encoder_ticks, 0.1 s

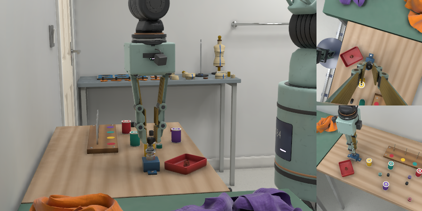R joints -17 35 131 0 15 98, 574 164 100, 0 0 -100, 99 15 0, 25. Torso joints 144. Camera 683 1279 389, -11 -98 -19, -99 12 -1
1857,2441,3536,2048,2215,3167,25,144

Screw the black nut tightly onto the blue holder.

1857,2441,3536,2047,2215,3390,20,144
